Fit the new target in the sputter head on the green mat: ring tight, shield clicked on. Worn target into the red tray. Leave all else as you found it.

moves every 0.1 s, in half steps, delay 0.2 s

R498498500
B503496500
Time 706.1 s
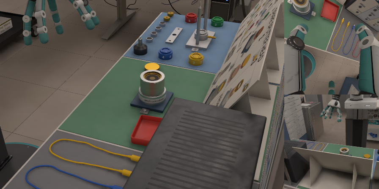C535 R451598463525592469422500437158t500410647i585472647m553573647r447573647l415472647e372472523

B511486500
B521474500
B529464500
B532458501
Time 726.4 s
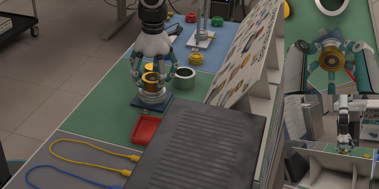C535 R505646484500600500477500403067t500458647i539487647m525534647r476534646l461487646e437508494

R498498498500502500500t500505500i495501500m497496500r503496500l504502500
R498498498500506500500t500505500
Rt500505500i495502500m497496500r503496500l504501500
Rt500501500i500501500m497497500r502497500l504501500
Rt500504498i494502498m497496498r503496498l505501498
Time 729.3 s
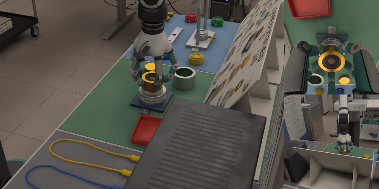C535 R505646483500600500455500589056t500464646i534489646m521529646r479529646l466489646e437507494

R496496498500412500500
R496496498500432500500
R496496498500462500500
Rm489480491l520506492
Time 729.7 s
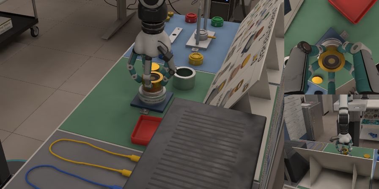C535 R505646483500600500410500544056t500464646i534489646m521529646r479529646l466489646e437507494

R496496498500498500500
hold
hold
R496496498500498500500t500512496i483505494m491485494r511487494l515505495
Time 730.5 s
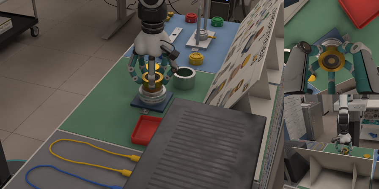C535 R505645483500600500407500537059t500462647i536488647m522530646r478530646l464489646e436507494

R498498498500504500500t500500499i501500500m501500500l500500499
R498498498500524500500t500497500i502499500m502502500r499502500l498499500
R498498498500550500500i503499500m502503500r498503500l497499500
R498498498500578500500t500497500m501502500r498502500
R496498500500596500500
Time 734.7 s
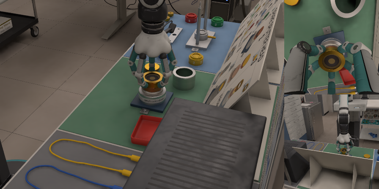C535 R505646483500600500519500402056t500464646i534489646m521529646r479529646l466489646e437507494

R498496498500394500500
R498496498500394500500
R498496498500394500500
R498496498500394500500
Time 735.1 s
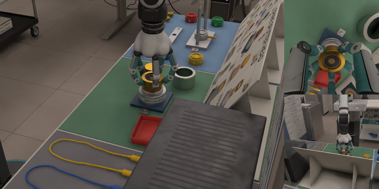C535 R505646483500600500582500443056t500464646i534489646m521529646r479529646l466489646e437507494

R498496500500394500500
R498496500500394500500
R498496500500394500500
R498496500500394500500
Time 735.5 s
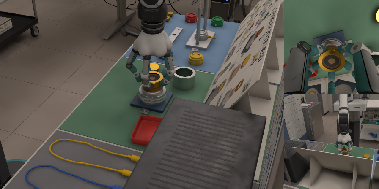C535 R505645483500600500598500517056t500464646i534489646m521529646r479529646l466489646e437507494

R498496500500392500500
R496496498500392500500
R496496498500394500500
R498496500500394500500
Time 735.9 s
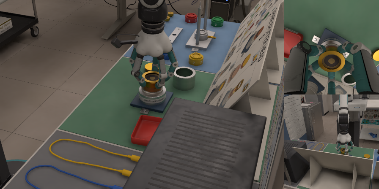C535 R505645483500600500557500582056t500464646i534489646m521529646r479529646l466489646e436507494

R498496500500394500500
R496496500500394500500i477506490m487482491r514483491
R496496500500394500500
R496496500500394500500
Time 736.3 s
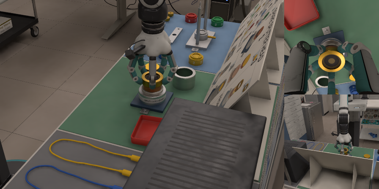C535 R505645483500600500483500599056t500464646i534489646m521529646r479529646l466489646e437507494

R496496500500396500500
R496496498500412500500
R496496498500432500500
R496496500500462500500
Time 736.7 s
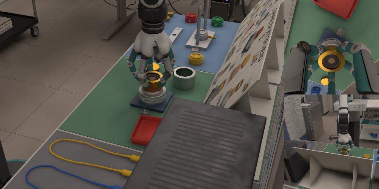C535 R505645483500600500420500559056t500464646i534488646m521529646r479529646l466489646e436507494

hold
hold
R498496500500498500500t500511496i483505493m490487494r510487494l517506493
R498496498500496500500t500504498i494502498m496495498r504495498l506502498
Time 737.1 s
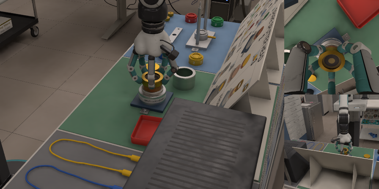C535 R505645483500600500408500539056t500464646i534488646m521529646r479529646l466489646e436507494

R496496498500496500500t500499500i500500501m501500500r500501500l499500500
Ri501500500
Rm500501500r500501500
R498498500500504500500t500499500i500500499m500501500r500501500l499500500
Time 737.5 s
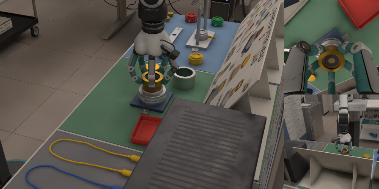C535 R505645483500600500407500536059t500462646i536488647m522530646r478530646l464488647e436507494

R498498500500526500500t500498500i502499500m501502500r498502500l498500500
R498498498500552500500t500497500i503499500m502502500r498502500l497499500
R498498498500578498500t500498500i502499500l498499500
R498498498500594498500i502500500r499501500l498499500
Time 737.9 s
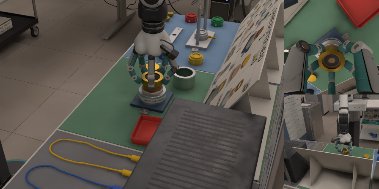C535 R505645484500600500412500548062t500460646i537487647m523531646r477532646l463488647e437507494

R496498500500602500500m500501500r499501500
R498498500500606500500t500499500m500501500
R498498498500606500500
R498498498500606500500
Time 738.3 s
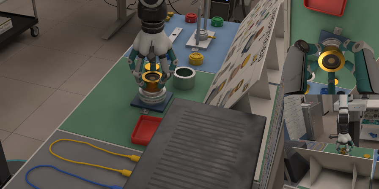C535 R505645484500600500463500593066t500459646i539487647m524533646r476533646l461487647e436507494

R496498498500606500500m500501500
R498498500500606500500
R498498500500606500500
R498498498500606500500
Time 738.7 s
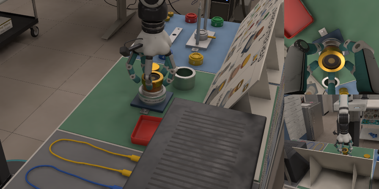C535 R505645483500600500540501592067t500458646i540487647m524534646r475533646l461487647e437507494

R498498498500604498500
R498498498500604498500
R496498500500606500500
R496498498502606500500
